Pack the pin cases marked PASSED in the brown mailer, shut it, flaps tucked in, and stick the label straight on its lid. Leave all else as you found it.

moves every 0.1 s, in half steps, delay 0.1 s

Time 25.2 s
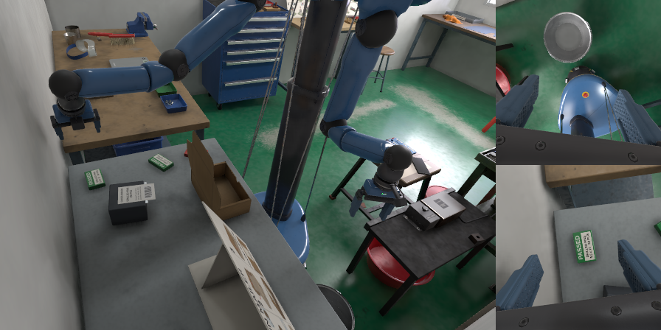C540 R382654453477590538586500552094e452606487 L619686416495600492400496502094e597651494

R500550500e500544500 L500550500e500542502
R500552500e500544500 L500552500e500542504
R500548500e500544500 L500548500e500542502
R500542500e500544500 L500542500e500542500
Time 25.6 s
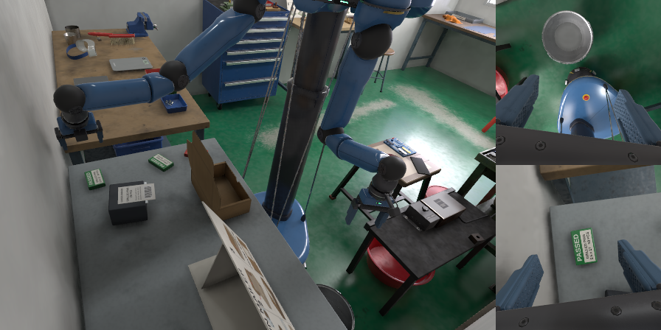C540 R382666453477590538586500552094e452616487 L619697416495600492400496502094e597661494

R500538500e500544500 L502540500e500542500
R500542500e500544500 L502542500e500542500
R500542500e500544500 L500542500e500542500
R500542500e500544500 L500542500e500542500
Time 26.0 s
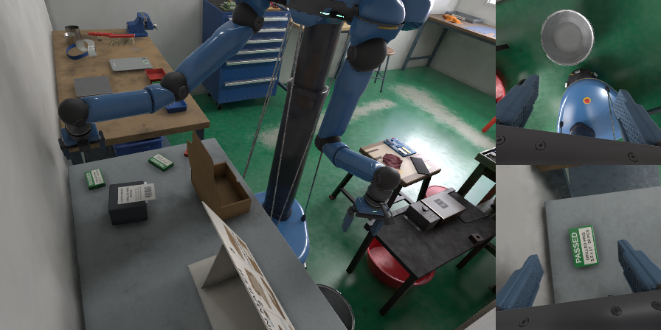C540 R382675453477590538586500552094e452625487 L619707416495600492400496502094e597670494

R500540500e500544500 L500540500e500542500
R500540502e500544500 L500540500e500542500
R500540502e500542500 L500540500e500542500
R500538500e500542500 L500538502e500540500
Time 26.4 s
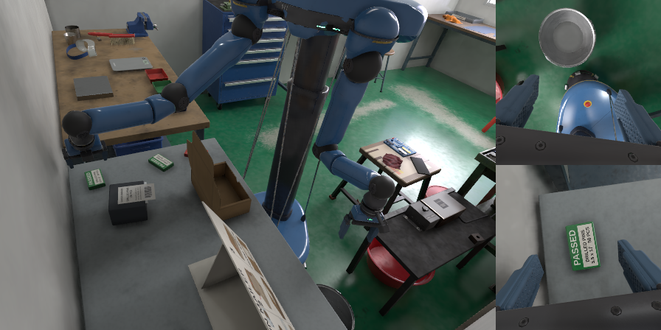C540 R382684453477590538586500552094e452635487 L619716416496600492400496502094e597680494

R500530500e500542500 L500530502e500540498
R500518500e500530500 L500518500e500530496
hold
hold
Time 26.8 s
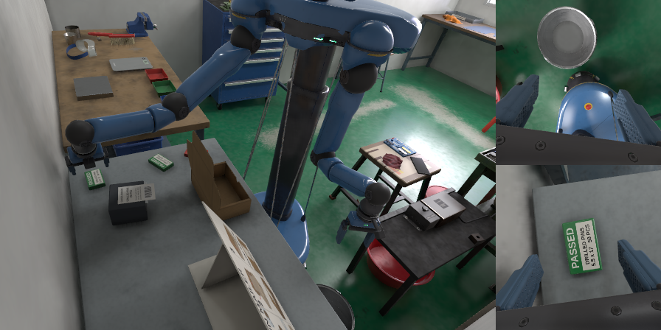C540 R382690453477590538586500552094e452641487 L619722416496600492400496502094e597686494

hold
hold
R499516506
R497530510 L500502500
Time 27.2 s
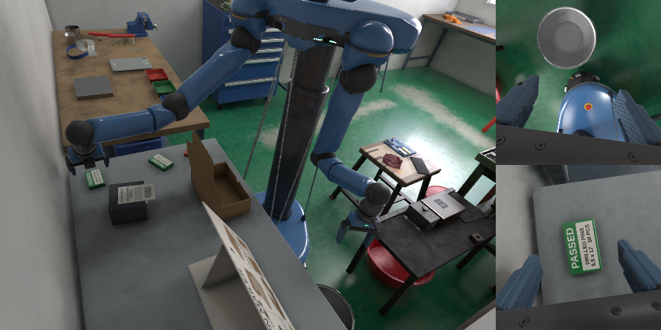C540 R382690453477590538586500552094e452641487 L619722416495600492400496502094e597686494

R494540513
R494546517
R494550517
R494546515500500500460
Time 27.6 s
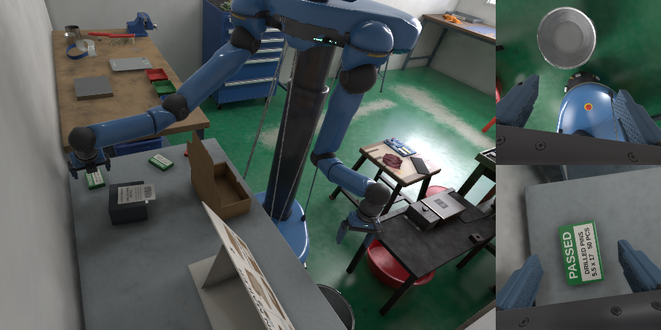C540 R381700457478590538586500552094e452643489 L619722416496600492400496502094e597686494

R496536514500498500460
R497528510500498500460
R497514506498500502500
R500502502498500502460
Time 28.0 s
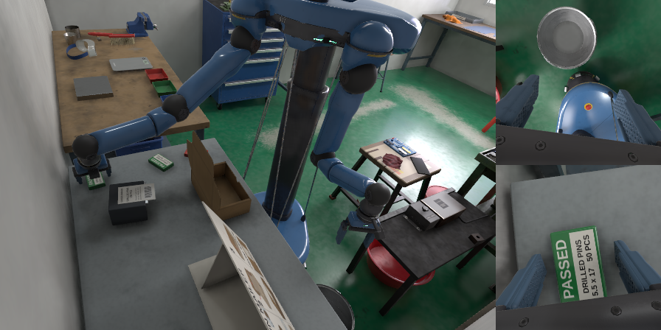C540 R380707459477590538585499552078e452644490 L619722416496600492400496502094e597686494

R502500500500500500460
R500500500500500500490
R500500500500500500490
R500500500500500500490
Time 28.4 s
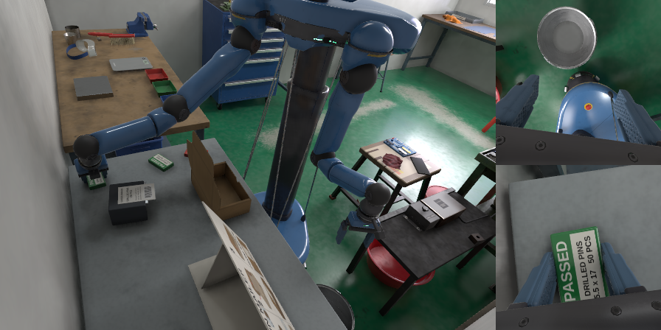C540 R380707459477590537585500552056e452645491 L619722416495600492400496502094e597686494

hold
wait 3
R500498500 L500496500
R500488500e498484498 L500488500e500488500
R500474500e498470498 L500474500e500474500
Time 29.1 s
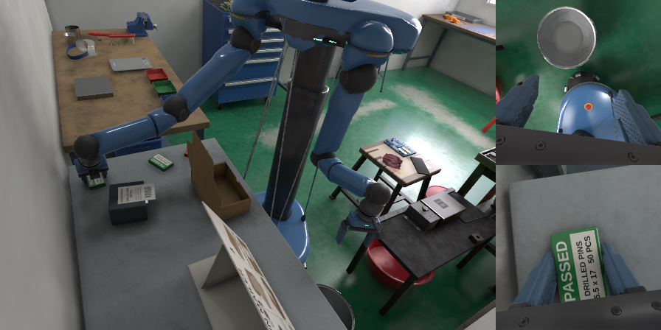C540 R380707459477590537585500552055e452644491 L619721416496600492400496502094e597685494

R500460500e498460500 L502464500e500462500
R502450500e500458500 L502454502e500458500
R500440500e500458500 L500446502e500458498
R500448500e500460500 L500452500e500460498
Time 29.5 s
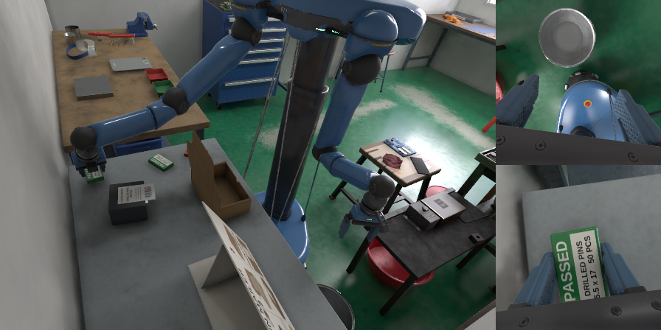C540 R380696459477590537585500552055e452635491 L619710416496600492400496502094e597676493

R500458502e500460500 L500460500e500460498
R502460500e500458500 L500460500e500460500
R502458500e500456498 L500460500e500458500
R502454500e500456500 L502458500e500458500
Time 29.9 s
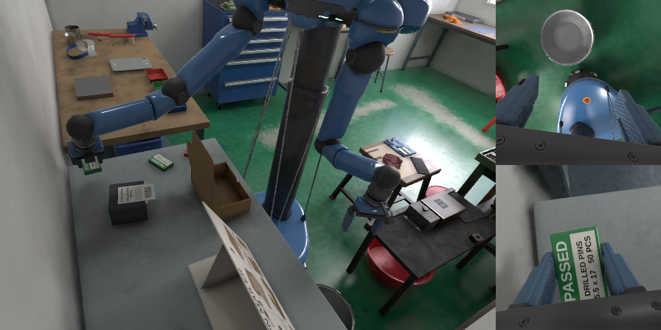C540 R380687459477590537585500552055e452626491 L619701416496600492400496502094e597667493

R500452500e498456500 L502454502e500458500
R500456500e498456500 L502458502e500458500
R500458500e498456500 L500460500e500458500
R500456500e500458500 L500458500e500458500
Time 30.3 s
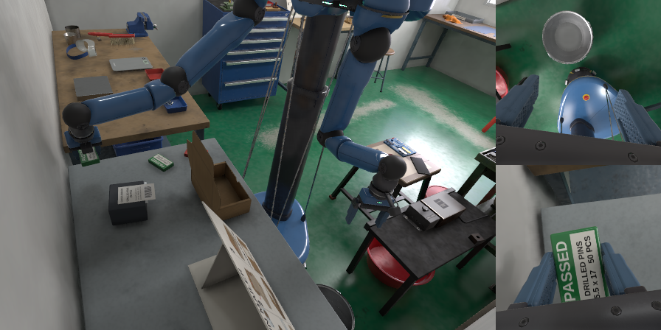C540 R380677459477590537585500552055e452616491 L619692416495600492400496502094e597657493

R502456500e500458500 L500458500e500458500
R502462500e498456500 L500464500e500458502
R502470500e498456498 L502474500e500460504
R500482500e498474498 L502484500e500476504
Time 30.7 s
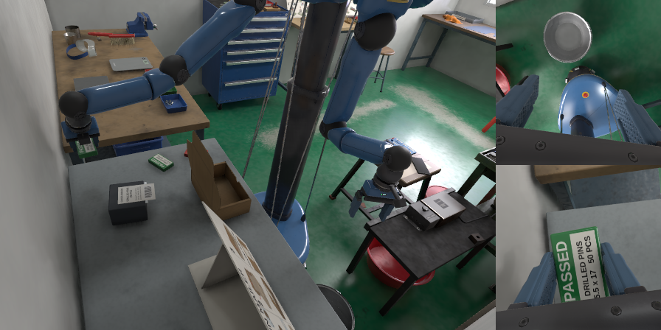C540 R380669459477590537585500552055e452607491 L619684416495600492400496502094e597648494

R500494500
hold
R500496500 L500498500
hold
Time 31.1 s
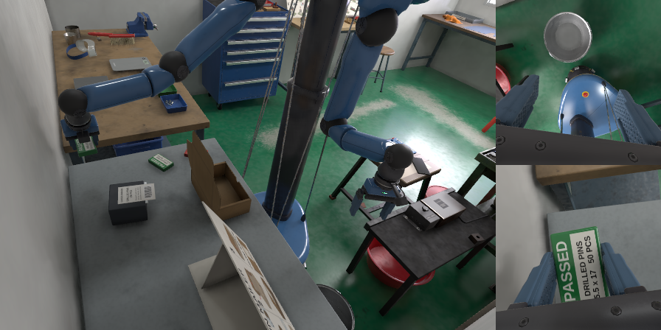C540 R380669459477590537585500552055e452606491 L619683416496600492400496502094e597647494

hold
R517500512500494500500
R535502525500486500500
R554506535502480500500
R563504542502478502500
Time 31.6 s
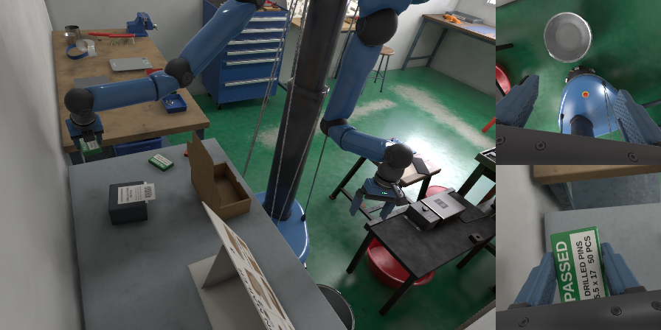C540 R385670462474590535581501558055e461620498 L619683416496600492400496502094e597647494

R572506549502474502500
R582506553502468500500
R588508555502466500500
R590508554502464500500
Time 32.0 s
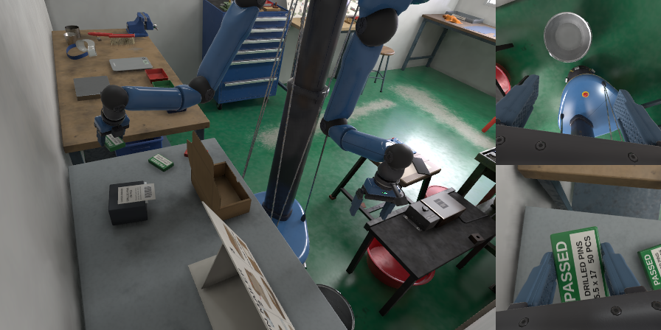C540 R401671473466589529566501575055e480638514 L619683416496600492400496502094e597647494

R593506550500464498500
R595504546500466498500
R596504542500468498500
R598506536500468498500
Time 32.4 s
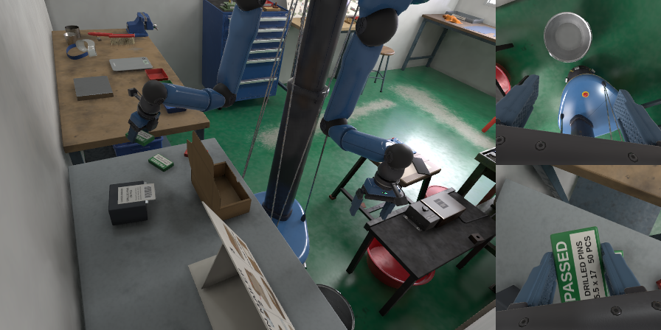C540 R422673485460590519544501590055e499646532 L619683416496600492400496502094e597647494

R601506531502468498500
R604508523502470498500
R605510515500470498500
R606510507500470498500
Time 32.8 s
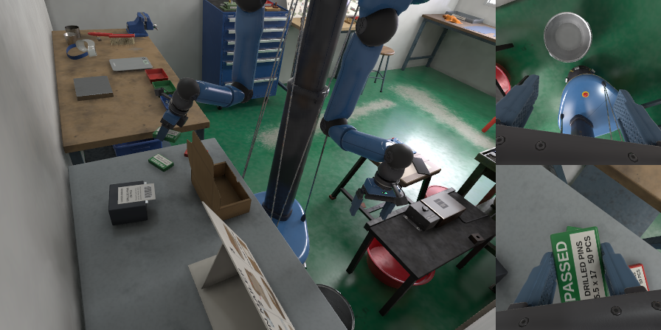C540 R445674491457590510522500598055e514647551 L619683416496600492400496502094e597647494

R606512493500470498500
R603514481500470500500
R599518464500468500500
R593520445500468498500
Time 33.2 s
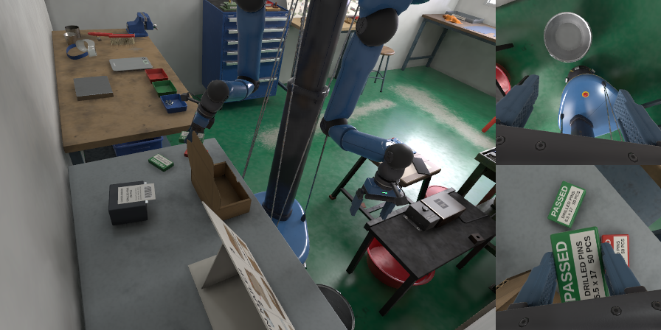C540 R468676489455589500498499600055e513645564 L619683416496600492400496502094e597647494

R582520427500468498500
R569520414500468498500
R556520402500470498500
R545520395498472498500
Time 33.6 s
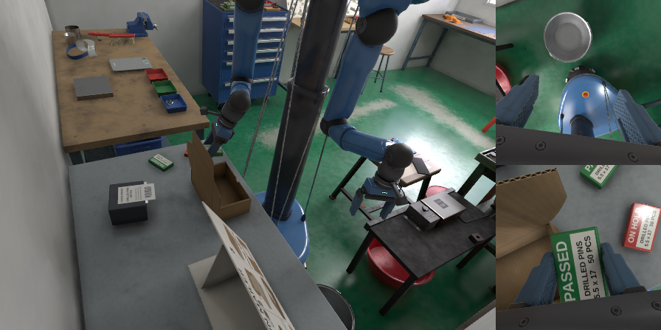C540 R484681473457590490474499597055e508646555 L619683416496600492400496502094e597647494

R533518399498476498500
R525514408498478500500
R520510424498482500500
R513508445498488498500
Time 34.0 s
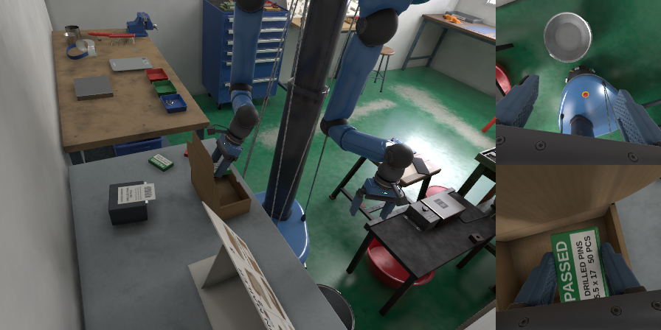C540 R491685453460590482458499591055e509647540 L619683416496600492400496502094e597647494

R506504468
R501500488500498500500
hold
hold
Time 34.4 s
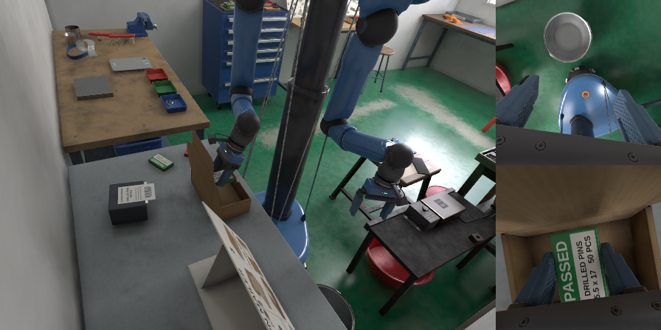C540 R492686447461590480454500589055e509647537 L619683416496600492400496502094e597647494

R500518500
R500540500
R498554500
R498560498
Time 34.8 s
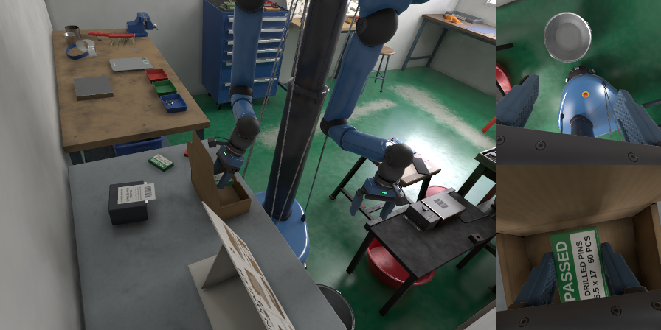C540 R492692447461590480454500589055e509647538 L619683416495600492400496502094e597647494

R498554500
R500542500
R500532500
R500526500500500500512
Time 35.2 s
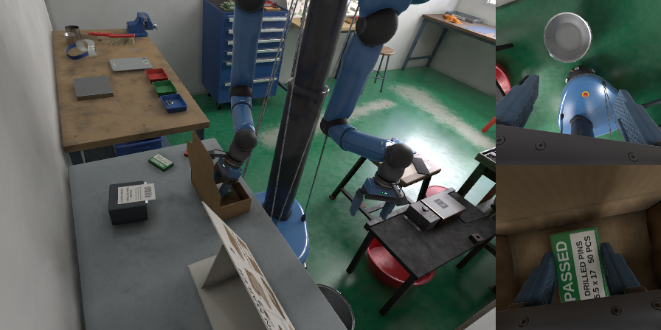C540 R492704447461590480454500589055e509647538 L619683416496600492400496502094e597647494

R500514500
hold
hold
hold
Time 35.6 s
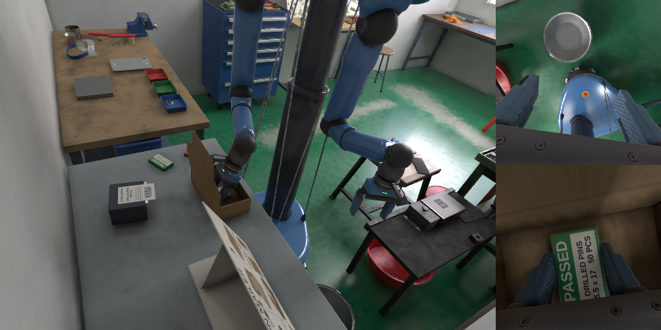C540 R492706446461590480454500589067e509647537 L619683416496600492400496502094e597647494

hold
hold
hold
R500484500
R500466500
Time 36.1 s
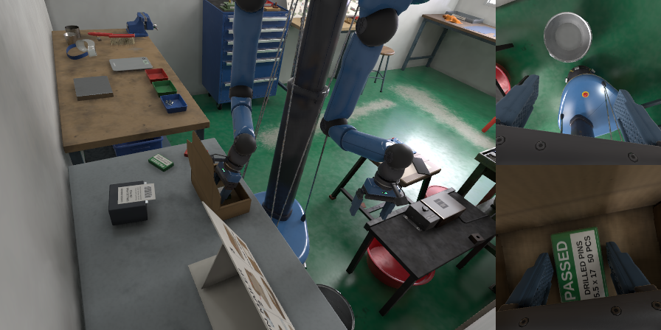C540 R492705446461590480454500589067e509647538 L619683416495600492400496502094e597647494

R502452500
R502442502
R504438502
R506442503
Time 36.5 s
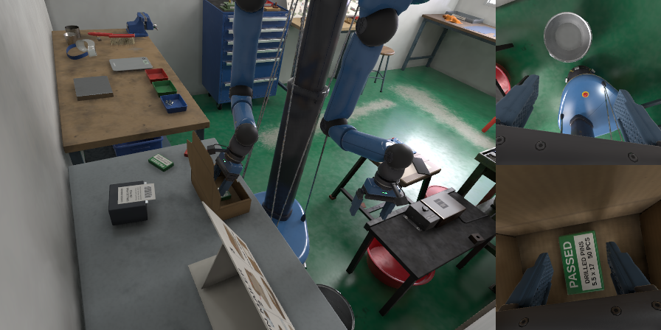C540 R492693447461590480454500589067e509647538 L619683416495600492400496502094e597647494

R506454503
R504468502
R502484500
hold
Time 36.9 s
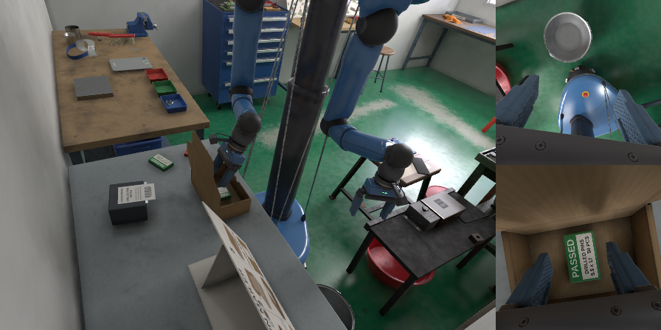C540 R493685447461590480454500589067e509647537 L619683416495600492400496502094e597647494

hold
hold
B498501496
B493506485
B485512469
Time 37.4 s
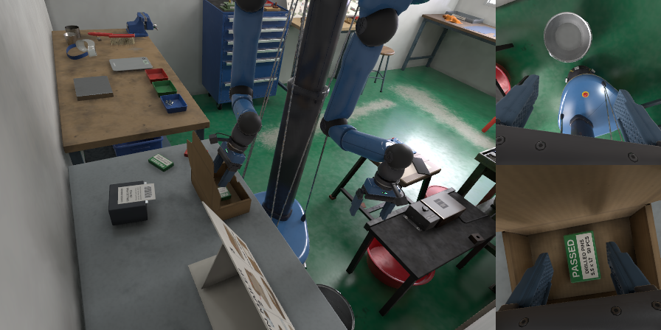C540 R493685448461590481455500589067e511647539 L618683416496600492400496503094e598647494

B478518454
B473522443
B470526436
B468527434
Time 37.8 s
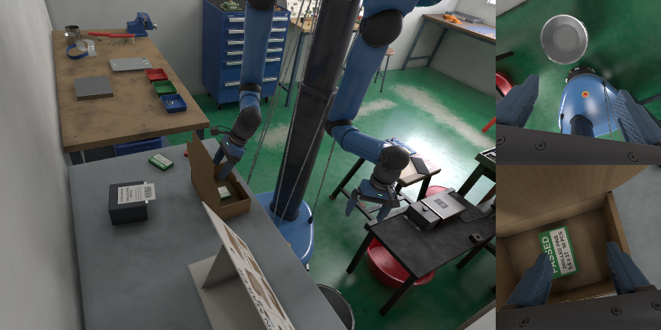C540 R494685464458590487469500595067e527647552 L613683413494600493402496518094e605647493

B470526435
R500500498 B473523441
B478519451
B484513465
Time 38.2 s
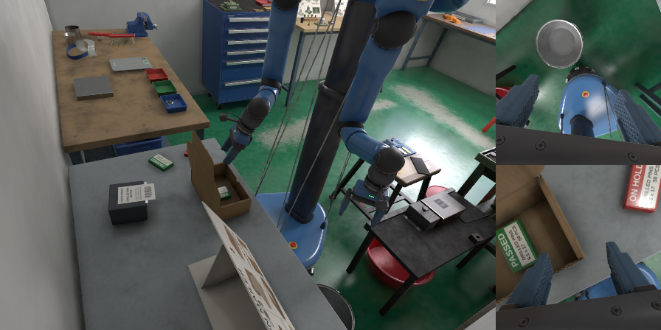C540 R500685483456590495488500599067e547647563 L607683411493600494407496536094e613647490

B491507481
hold
hold
hold
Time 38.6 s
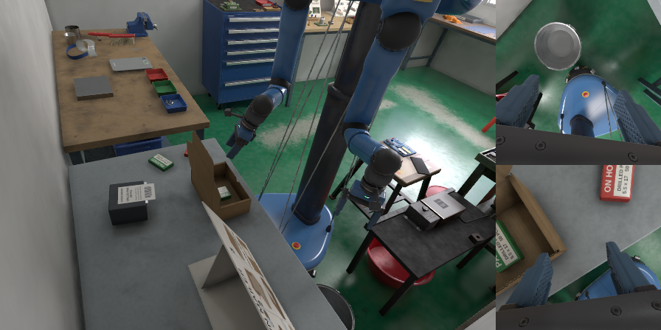C540 R501685488456590497493500600067e550647564 L605683410493600494409495541094e615647490

hold
hold
hold
R481496507500504500500
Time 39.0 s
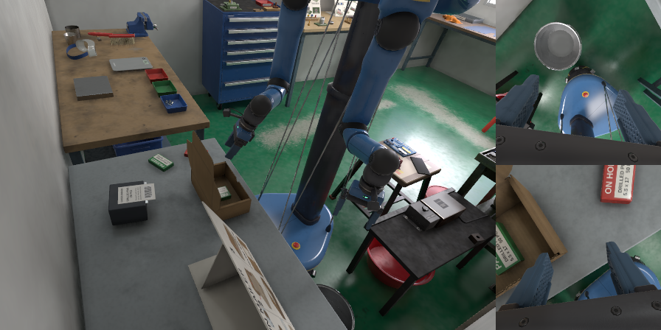C540 R501685488456590497493500600067e550647564 L604683410493600494409496541094e615647490

R457496516500506500526
R434494525500510500500
R419490531500514500500
R410488534498518499500
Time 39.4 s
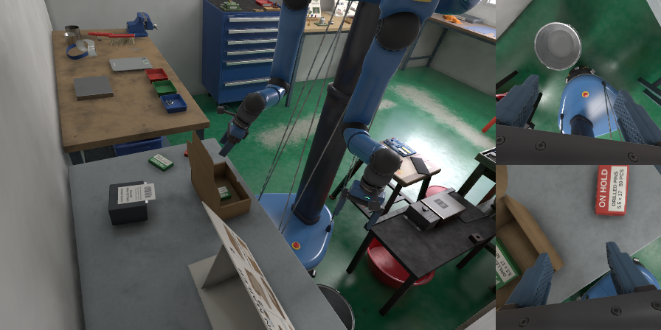C540 R490684492457590500499500600080e548647562 L604683410493600494409496541094e615647490

R404488536498520501500
R400490535500524500500
R398492529499526498500
R395494519499530498500
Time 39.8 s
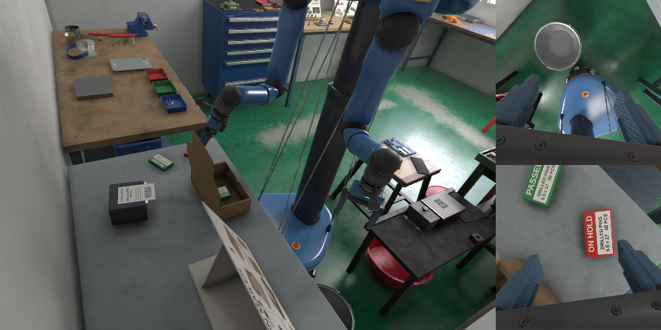C540 R471682498458590505513501599093e543646558 L605683410493600494409496541094e615647490

R396498509498534501500
R402508486499534502500
R412518463501534502500
R434526444502532501500
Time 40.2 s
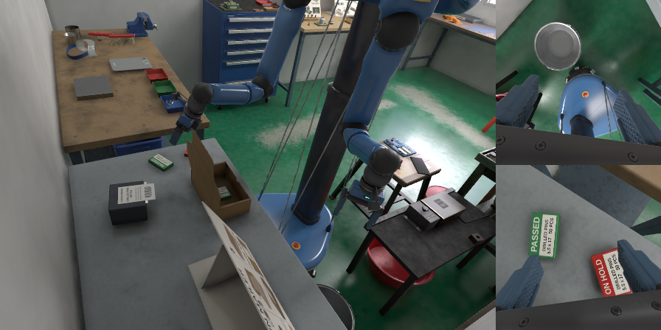C540 R449683500461591514537501593093e528641546 L604683410493600494409496541094e615647490

R457528437503528503500
R476522446503520503500
R487516462502512501500
R496508478501506502500
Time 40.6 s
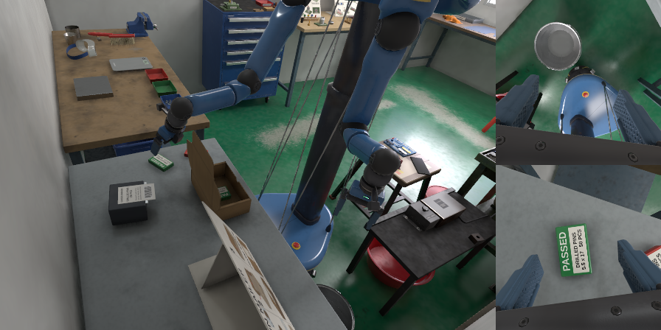C540 R437689487464590525556499583093e513628529 L604683410493600494409496541094e615647490

hold
hold
hold
R497514503
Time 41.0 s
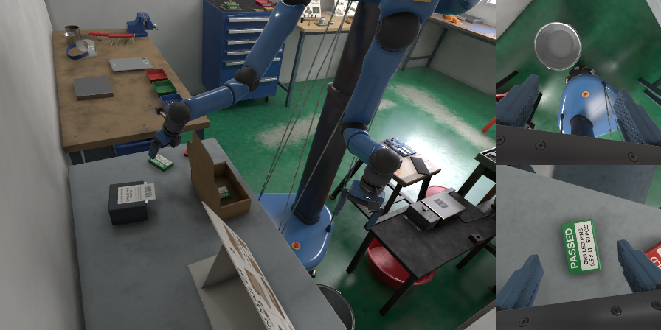C540 R437689485464590526558500582093e513627528 L605683410493600494409496541094e615647490

R491530507
R490540509
R489546512
R489548512
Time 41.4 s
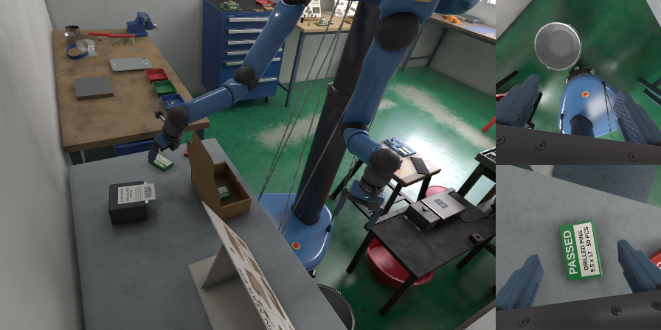C540 R435697487464590526557500582093e510626527 L604683410493600494409496541094e615647490

R489546512500500500460
R490536509498500501460
R493526506498500501460
R497514503
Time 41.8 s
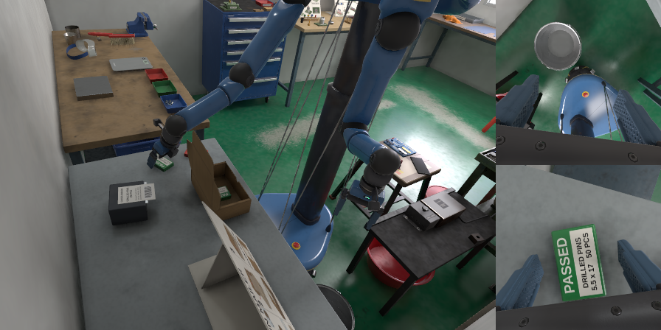C540 R433706489464590525558500582090e507622526 L604683410493600494409496541094e615647490

R500504500500500500460
R500500500500500500460
R500498500500500500460
R500498500500500500490
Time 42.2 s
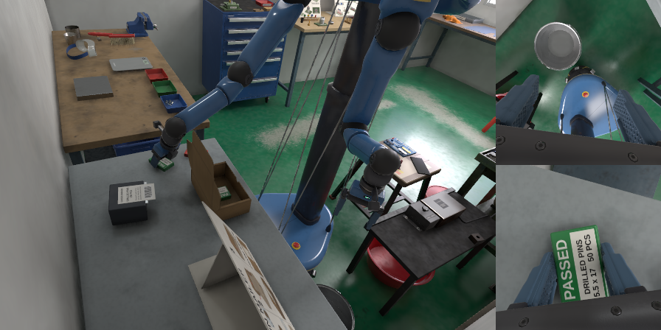C540 R432707490464590525558500582056e506622525 L604683410493600494409496541094e615647490

R500498500500500500490
R500498500500500500490
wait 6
R500496500
hold
hold
